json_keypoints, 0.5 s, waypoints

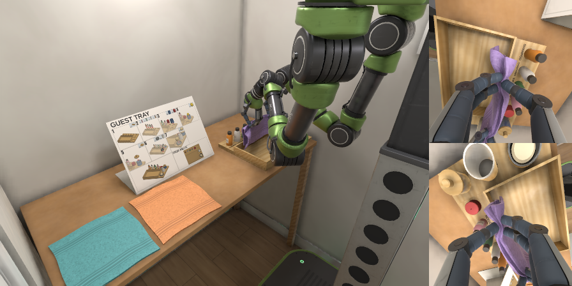R 510 -237 148, 5 0 -100, -95 32 -4, 2, tips 0 -10 142, 12 8 145, -12 10 145. L 510 -85 147, 5 0 -100, 99 13 5, 0, tips 0 9 142, 12 -5 145, -12 -9 145. Base. Camera -174 798 677, 63 -59 -50, -69 -72 -2
{"right": {"points": [504.1, -237.4, 268.3, 520.5, -240.7, 148.9, 499.3, -233.4, 147.9], "thumb": [0.0, -10.2, 142.4], "index": [11.5, 8.3, 145.3], "middle": [-11.5, 10.3, 145.3]}, "left": {"points": [503.3, -85.1, 267.3, 519.6, -83.4, 148.0, 499.8, -85.9, 146.9], "thumb": [0.0, 9.4, 142.2], "index": [11.5, -5.3, 145.0], "middle": [-11.5, -9.4, 144.9]}, "base": [0.0, 0.0, 0.000]}

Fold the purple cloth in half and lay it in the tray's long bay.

{"right": {"points": [488.4, -236.2, 230.9, 503.9, -239.4, 111.5, 484.9, -233.1, 110.5], "thumb": [0.0, 8.4, 133.2], "index": [11.5, -8.5, 137.1], "middle": [-11.5, -5.1, 137.7]}, "left": {"points": [483.4, -84.2, 230.2, 504.2, -83.0, 111.6, 484.4, -84.9, 109.8], "thumb": [0.0, -7.4, 133.4], "index": [11.5, 10.3, 137.1], "middle": [-11.5, 6.0, 137.9]}, "base": [0.1, -0.3, 0.000]}
